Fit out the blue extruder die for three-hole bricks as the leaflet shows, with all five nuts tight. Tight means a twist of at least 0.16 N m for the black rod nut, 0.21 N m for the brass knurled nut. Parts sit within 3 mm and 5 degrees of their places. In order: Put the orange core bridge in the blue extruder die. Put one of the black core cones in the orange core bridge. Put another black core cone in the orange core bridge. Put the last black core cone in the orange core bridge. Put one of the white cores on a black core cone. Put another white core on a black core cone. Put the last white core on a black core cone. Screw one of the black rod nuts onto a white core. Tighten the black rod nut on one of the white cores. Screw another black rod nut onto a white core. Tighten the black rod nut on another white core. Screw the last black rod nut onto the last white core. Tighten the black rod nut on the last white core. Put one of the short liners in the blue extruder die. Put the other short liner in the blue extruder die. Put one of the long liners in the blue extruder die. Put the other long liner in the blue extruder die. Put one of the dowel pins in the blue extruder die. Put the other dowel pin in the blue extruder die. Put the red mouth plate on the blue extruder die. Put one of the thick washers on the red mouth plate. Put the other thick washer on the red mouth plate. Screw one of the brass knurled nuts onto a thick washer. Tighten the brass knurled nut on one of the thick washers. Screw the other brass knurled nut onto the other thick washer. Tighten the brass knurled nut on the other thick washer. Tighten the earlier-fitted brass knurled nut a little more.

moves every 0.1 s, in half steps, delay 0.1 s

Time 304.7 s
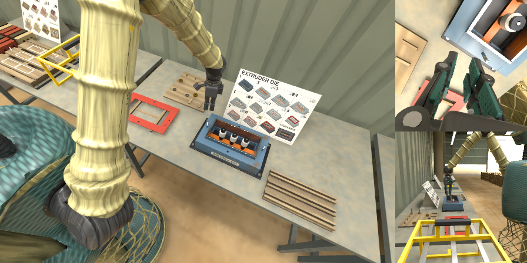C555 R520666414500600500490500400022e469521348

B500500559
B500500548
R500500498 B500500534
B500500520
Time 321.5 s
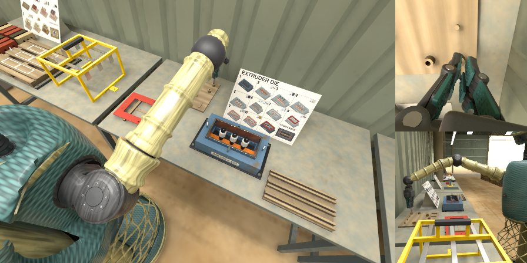C555 R538689498500600500572500570009e515586389

R488444459
R483456427
R478476403
R474490392
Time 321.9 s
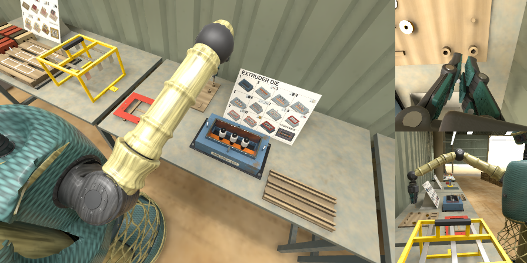C555 R535679484501600501572499570009e520567377

R474492390
R475492388
R477488387
R489482389e521442421
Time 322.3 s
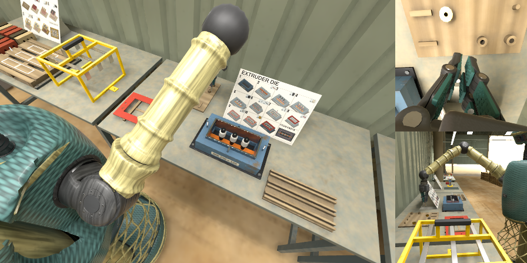C555 R529677460501600501572499570009e522551361

R505476389
R524468397
R539460404
R551454413
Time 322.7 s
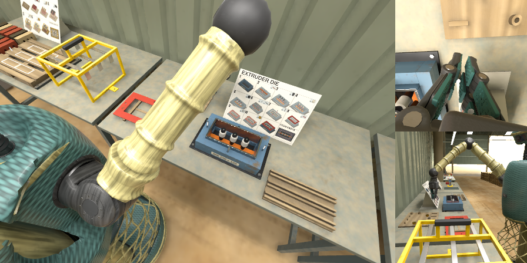C555 R533671438500600501572499570009e528540342

R563456417
R570462419
R575470418
R575478418e535500411
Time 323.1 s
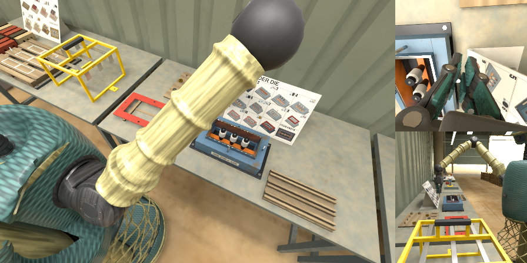C555 R547663420500600501572500570009e534536322

R573484417
R573494417
R567506426
R546530446
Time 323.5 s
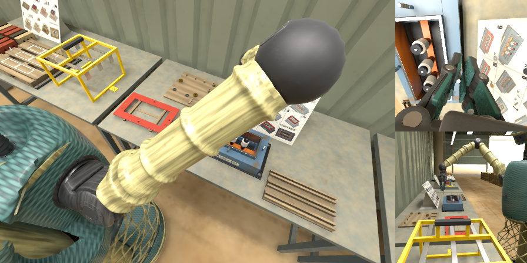C555 R562661403500600501571500570009e541537305

R527552469
R513560486
R505554497
R500536500e514516511
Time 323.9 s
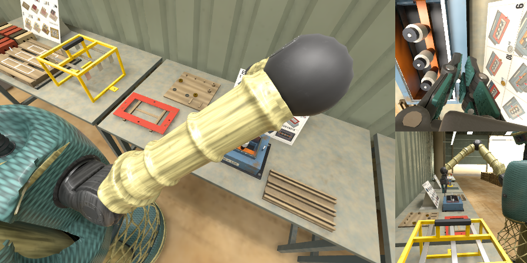C555 R566673399500600500572500570009e544541306

R498520500e509512504
Re504504501
R498500502
hold
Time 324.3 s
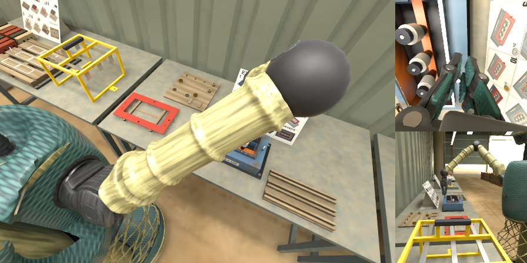C555 R566676399500600500572500570009e546543307

hold
R500506500
R500512500
R498518500
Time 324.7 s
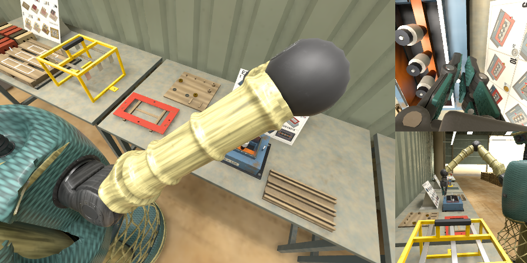C555 R566677399500600500572500570009e546543307

R498518500
R498520500
R500520500
R500520500
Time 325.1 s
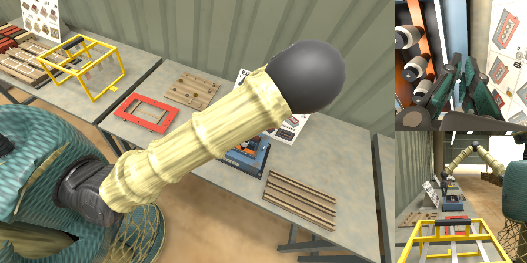C555 R566682399500600500572500570009e547545310

R498520500
R498516500
R498508500
R500502500
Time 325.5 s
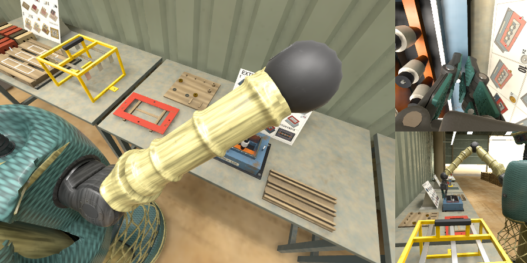C555 R566685399500600500572500570009e547546312

hold
hold
R498502502502500500515
hold
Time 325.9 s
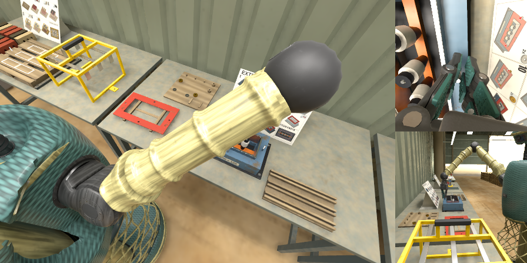C555 R566685399500600500572500570010e547546312

R500502500
R500500500
R498492500
R498478500
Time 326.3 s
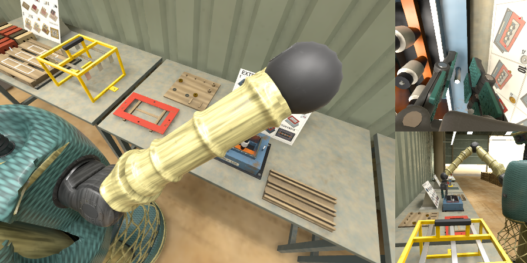C555 R566685399500600501572500570024e548546311

R498458500
R498436500
R498432500498500500500
R500440500e489482473
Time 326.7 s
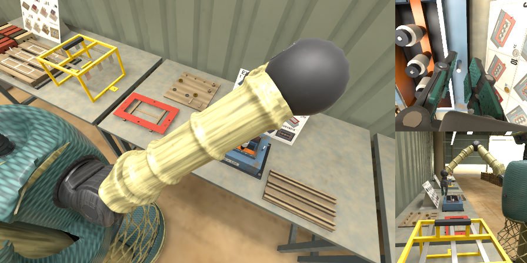C555 R566675399500600501571499570024e546543307

R500458502
R500474500
R498484500
hold
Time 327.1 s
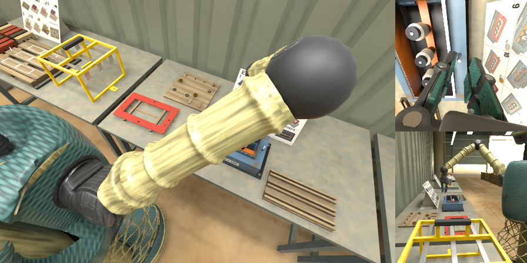C555 R566667399500600500572500570024e543539303

hold
hold
hold
R500500500 B497500501
